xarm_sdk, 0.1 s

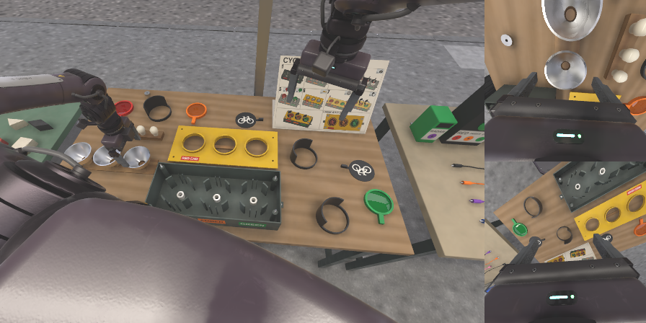R 508 57 420, 0 0 -100, 0 100 0, 110. L 318 602 118, 0 0 -100, 92 39 0, 110. Base. Camera 116 37 750, 47 25 -85, 47 -88 0
right.set_servo_cartesian([507.6, 57.4, 419.8, -179.9, -0.1, -180.0])
right.set_gripper_position(850)
left.set_servo_cartesian([318.5, 602.1, 117.5, 179.9, -0.1, 113.2])
left.set_gripper_position(850)
base.move(0.0, 0.0, 0.0)

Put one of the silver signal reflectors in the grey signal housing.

right.set_servo_cartesian([507.6, 57.3, 419.7, -179.9, -0.1, -180.0])
left.set_servo_cartesian([318.6, 601.3, 103.2, 179.8, -0.1, 113.2])
